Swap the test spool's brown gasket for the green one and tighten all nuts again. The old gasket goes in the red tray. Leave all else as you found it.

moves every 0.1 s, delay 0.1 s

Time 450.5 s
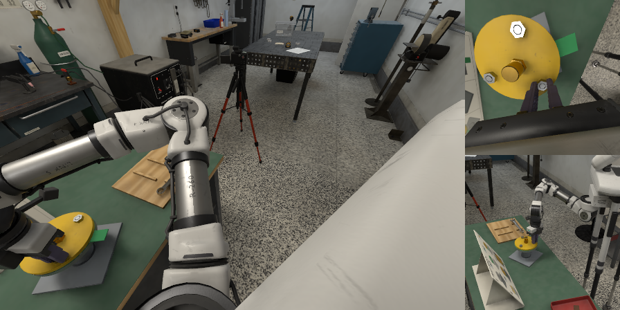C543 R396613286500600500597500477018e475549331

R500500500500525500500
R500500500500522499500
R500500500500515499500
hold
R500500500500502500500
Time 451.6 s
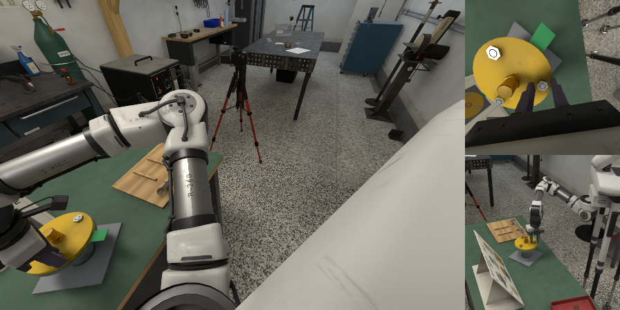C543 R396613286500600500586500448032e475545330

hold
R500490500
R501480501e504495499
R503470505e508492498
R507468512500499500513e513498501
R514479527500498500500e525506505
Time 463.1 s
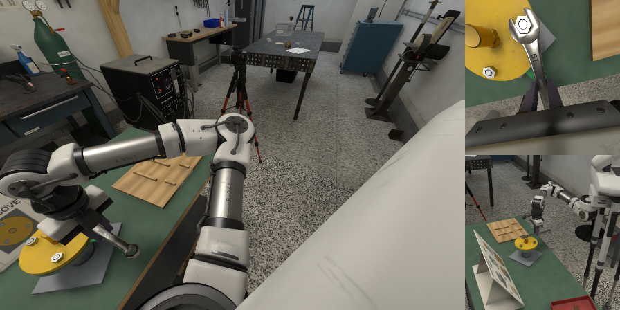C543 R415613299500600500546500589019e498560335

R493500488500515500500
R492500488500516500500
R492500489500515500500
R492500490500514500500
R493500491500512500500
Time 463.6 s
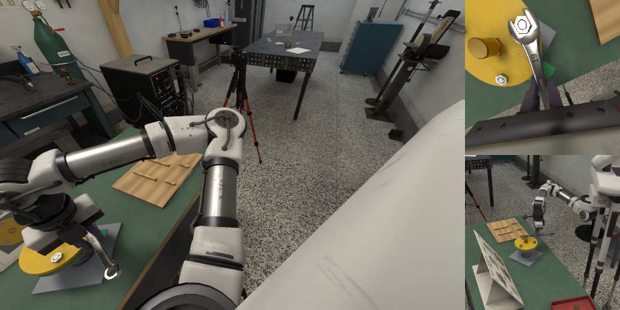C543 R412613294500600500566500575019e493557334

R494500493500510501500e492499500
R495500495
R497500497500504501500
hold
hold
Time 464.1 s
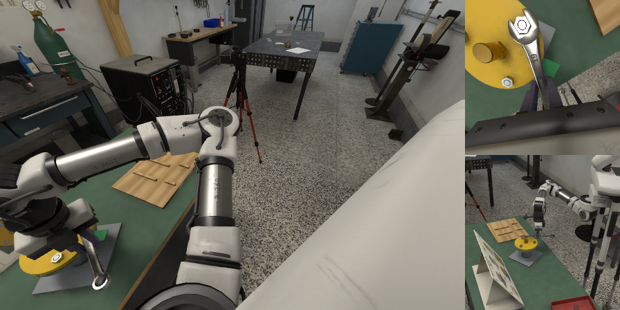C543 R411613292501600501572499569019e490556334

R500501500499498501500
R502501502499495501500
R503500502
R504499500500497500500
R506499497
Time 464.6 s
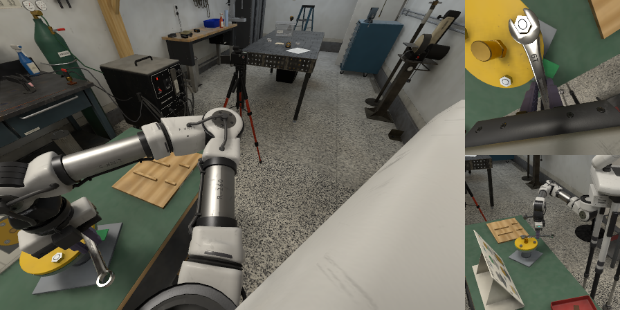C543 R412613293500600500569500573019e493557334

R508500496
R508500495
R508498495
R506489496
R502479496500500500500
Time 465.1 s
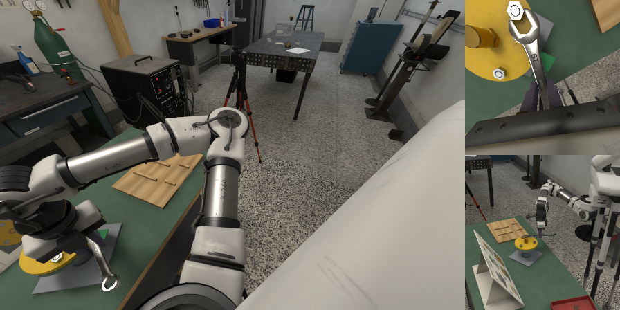C543 R416612291500600500569500573019e496556334

R498471486500504500500
R497469473500508500500
R496480459500512500500
R495496451500514499500e465481493
R494509451500514499500e457500499
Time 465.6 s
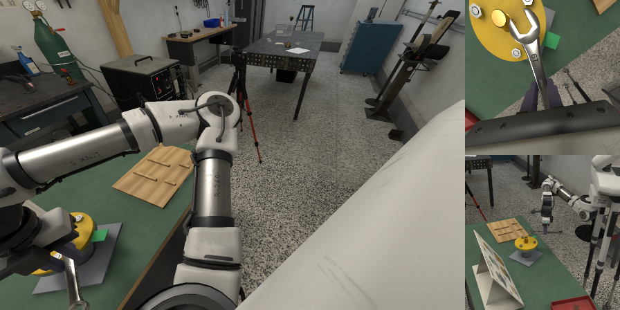C543 R414601275500600501579500561019e485545331

R495517457500513500500e459506499
R496518469499509501500
R498515481499506500500
R499508491
hold
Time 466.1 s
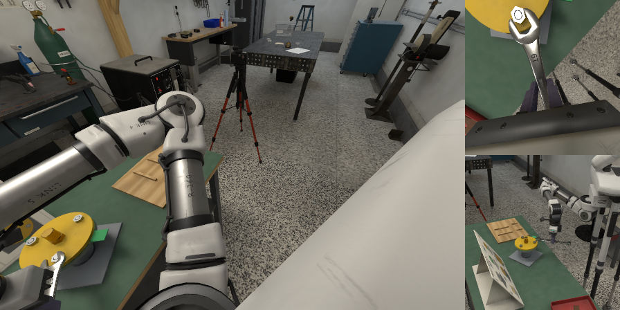C543 R413608260500600500588500548019e471546329

hold
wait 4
R500501500
R501503500
R501505500
R501505501501499500500
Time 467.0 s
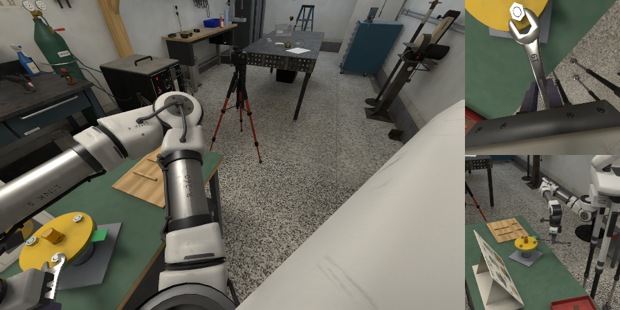C543 R413609260500600500587500548019e471547330

R500505501
R500505500
R500506500
R500504500
R499502501
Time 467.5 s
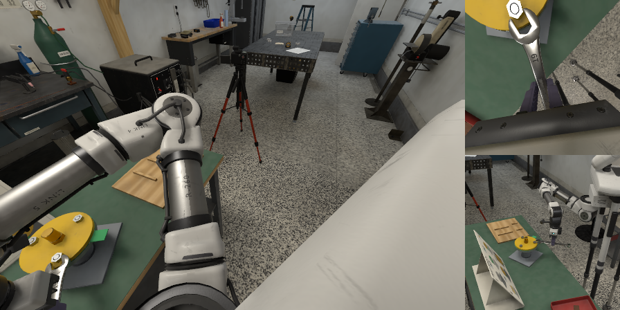C543 R413613260500600500587500549019e471547330

hold
R499500501
R498500500500501501500
R497500499500502501500
R496499498500503500500
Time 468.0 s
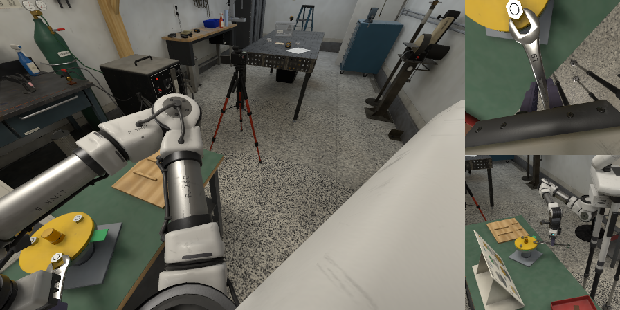C543 R412613261500600500588500548019e470547330

R495499497500504500500
R494499497500504500500
R494499497500504500500
R494499497500504501500
R493500497500505501500
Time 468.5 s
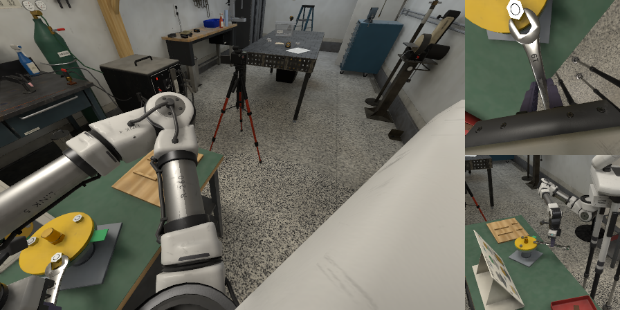C543 R410613259501600500591499541019e467546328

R493500497500505501500e493503499
R494499498500505500500e492508501
R494499498500505500500e492511502
R494499498500505500500e492511502
R495500499500503501500e495508501
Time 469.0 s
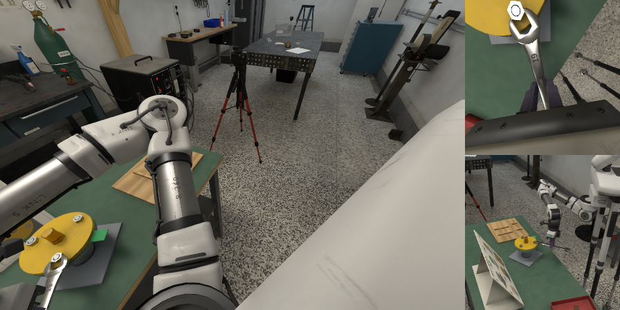C543 R406613258500600501596500529019e463549328

R495500502499502501500
R496500504
R497499505500500500500
R497499505
R497500505
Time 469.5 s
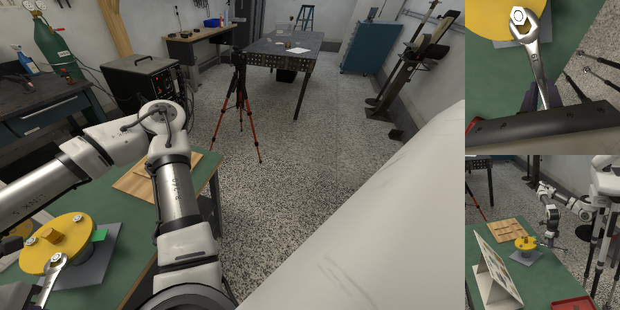C543 R405613260500600500596500527019e464550329

R498500505
R498499504
hold
hold
R496500499500505500500
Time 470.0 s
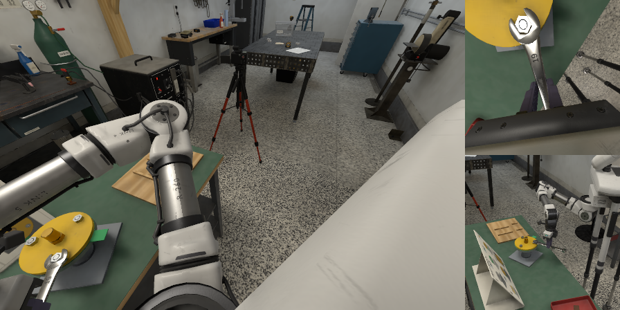C543 R404613262500600500596500527019e464550329

R491500498500510500500
R488500498500513500500
R486499498500515500500
R485499499500516500500
R485499499500517500500
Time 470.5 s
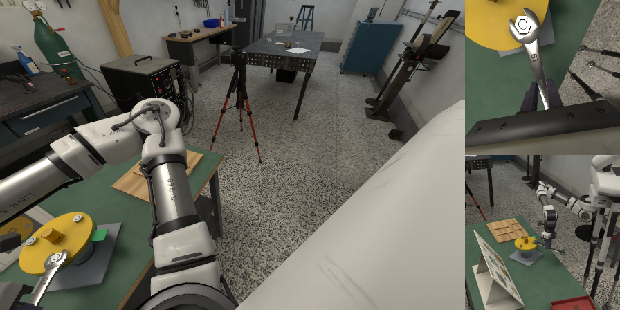C543 R399613261500600500600500508019e459548327

R486499500500516501500
R487499501500514501500
R489499501500511501500e493500497
R491499501500509501500
R493499501500506501500
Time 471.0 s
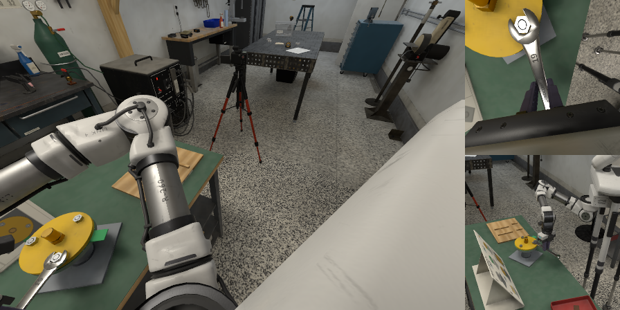C543 R393613260500600500599500485019e456547325

hold
hold
hold
R500499500500498501500
R503499499500495501500
R503499498
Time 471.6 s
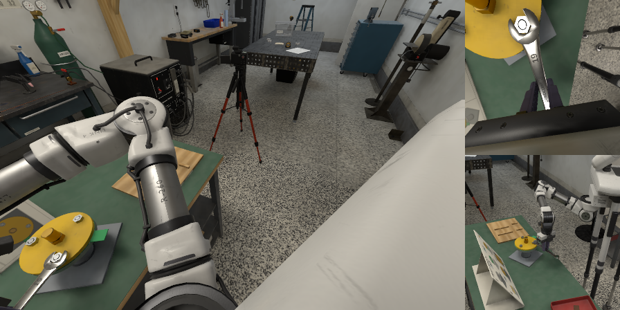C543 R393613261500600500599500485019e457547325

R502499497500497500500
R501500494
R501500491
R501499490
R501497490
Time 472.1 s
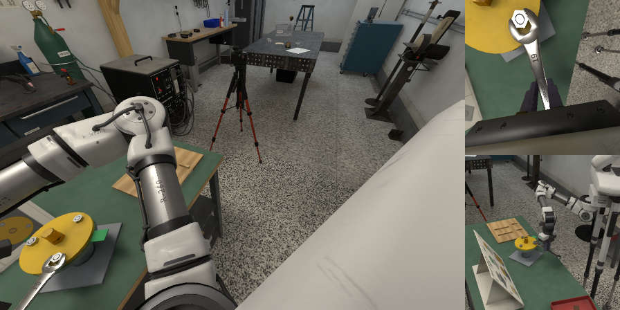C543 R394613258500600500599500488019e455546324

R501489494
R499479500500496500500
R493471514500482500500
R488471526500467500500
R486486531500463500500
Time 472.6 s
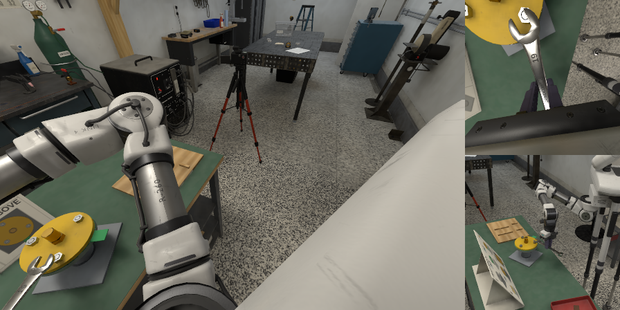C543 R393604259500600500600500506019e457545325

R488504527500467500500e502523509
R492517516500480500500
R497521506
R500514500
hold
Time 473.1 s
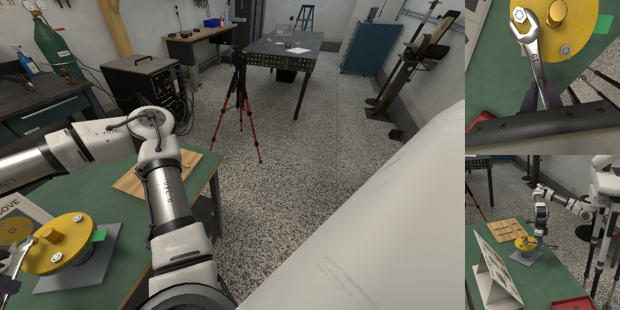C543 R388608268500600500590500543019e457554328

hold
hold
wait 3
R500501500
R500503500
R500505500
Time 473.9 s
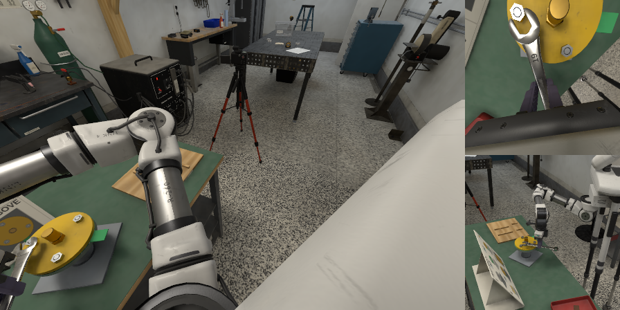C543 R389609268500600500590500543019e457554328

R500506500
R501506500
R501505500
R500505500
R499504500
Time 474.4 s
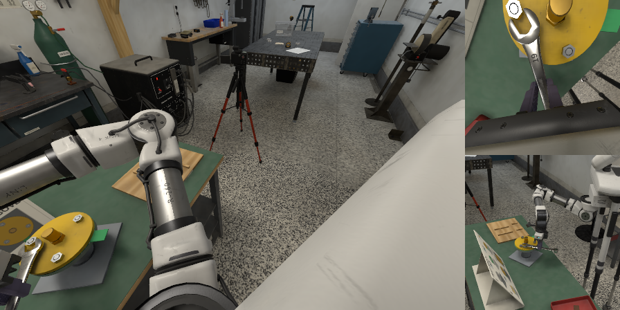C543 R389612268500600500590500543019e457555328

R499502501
hold
R499500501
R498500500
R497499499501502500500
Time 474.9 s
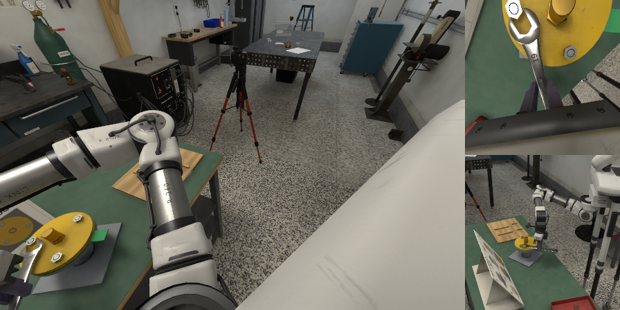C543 R388613269500600500590500543019e457556328

R495499498501503500500
R495499497500504500500
R494500497500504500500
R494500497500504500500
R494499497500505501500
